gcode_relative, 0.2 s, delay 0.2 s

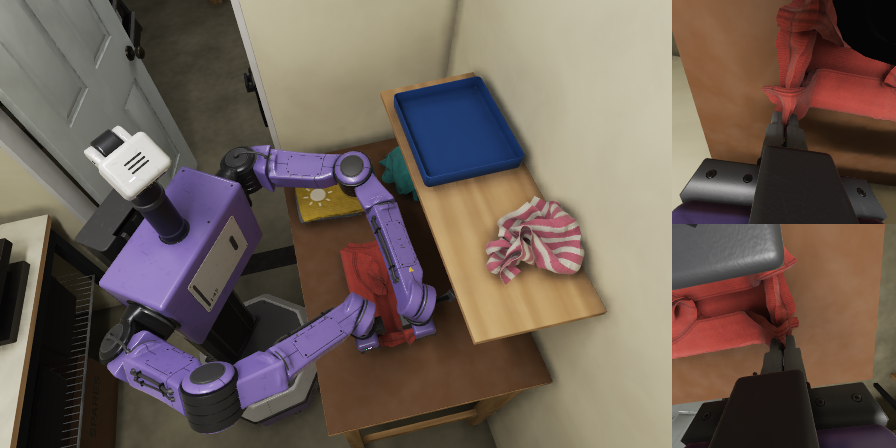R 500 9 102, 13 8 -99, 57 -82 0, 7. L 610 86 98, 13 8 -99, -56 83 0, 8. Base. Camera 633 -303 1223, -26 46 -85, 92 38 -8

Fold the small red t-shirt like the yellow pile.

T1 G91 G1 X-11.5 Y16.4 Z8.6 A-1.5 B-1.9 C0.2 S7.5
T2 G91 G1 X-12.1 Y16.3 Z8.6 A-1.5 B-1.8 C0.1 S6.6
